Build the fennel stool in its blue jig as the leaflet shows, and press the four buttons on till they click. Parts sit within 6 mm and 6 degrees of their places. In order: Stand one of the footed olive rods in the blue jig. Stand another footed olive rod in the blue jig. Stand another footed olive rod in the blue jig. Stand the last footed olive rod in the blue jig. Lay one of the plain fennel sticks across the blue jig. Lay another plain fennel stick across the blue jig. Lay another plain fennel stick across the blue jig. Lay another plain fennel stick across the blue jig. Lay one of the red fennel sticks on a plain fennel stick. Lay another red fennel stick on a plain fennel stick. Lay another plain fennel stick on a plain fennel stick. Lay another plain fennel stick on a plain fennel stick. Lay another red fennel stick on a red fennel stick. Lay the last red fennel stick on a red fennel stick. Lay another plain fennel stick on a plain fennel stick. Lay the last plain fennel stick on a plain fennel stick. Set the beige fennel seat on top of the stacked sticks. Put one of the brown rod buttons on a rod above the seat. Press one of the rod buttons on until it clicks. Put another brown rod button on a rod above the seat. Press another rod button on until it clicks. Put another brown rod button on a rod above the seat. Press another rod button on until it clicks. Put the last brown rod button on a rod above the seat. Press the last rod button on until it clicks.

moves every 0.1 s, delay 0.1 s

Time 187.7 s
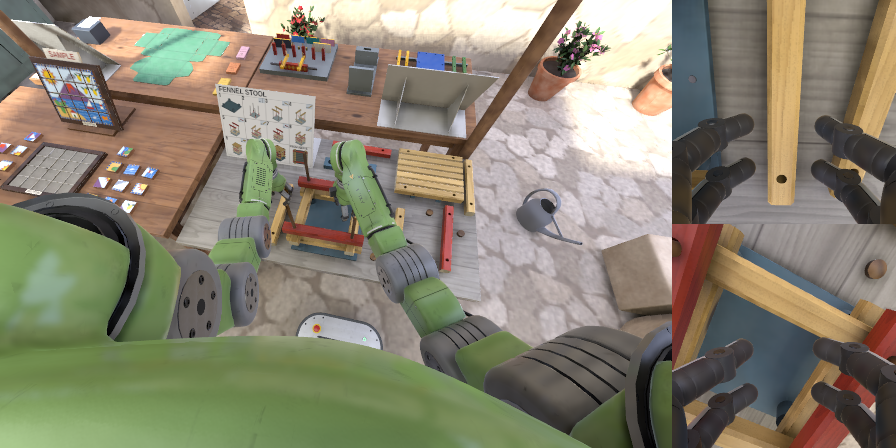C564 R510680355500600500535500406041t519471646i518529646m482528646r482471646e534618281 L444702379500600500402500518042t519529646i518471646m482471646r482529646e450624303

R545515493500473499500
R544516490500473500500
R544517488500473500500
R544518485500474500500
R545518483500474500500
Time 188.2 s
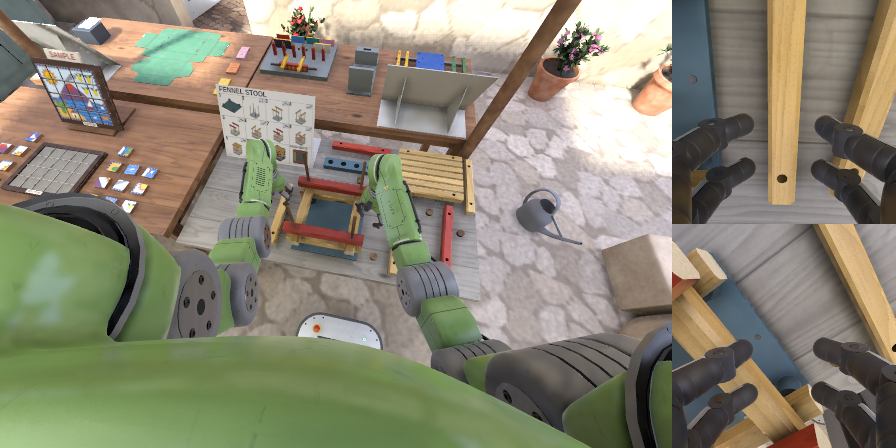C564 R534689351500600500575500434042t519471646i518529646m482528646r482471646e544622275 L444702379500600500402500518042t519529646i518471646m482471646r482529646e450624303

R545520480500474500500
R543520476500476500500
R538520473500479499500
R530517477500484499500
R521512483500490499500
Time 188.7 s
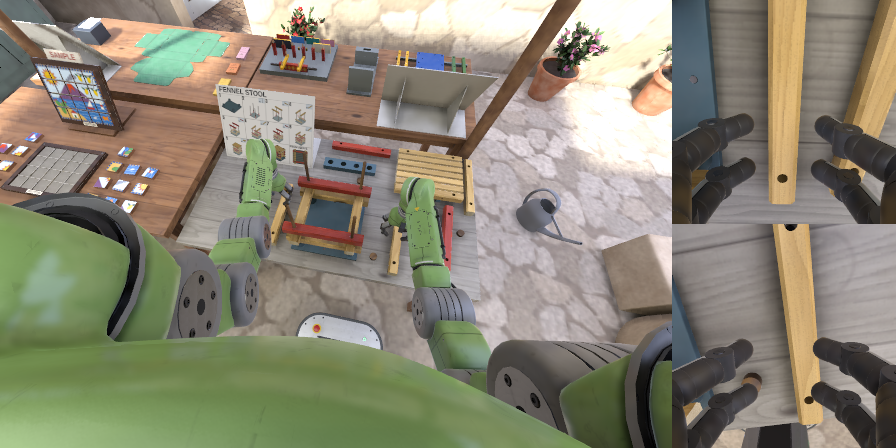C564 R555699340499600500596501471042t519471646i518529646m482528646r482471646e552626264 L444702379500600500402500518042t519529646i518471646m482471646r482529646e450624303

R511506491500495500500
R504502496500498500500
hold
hold
L500512499
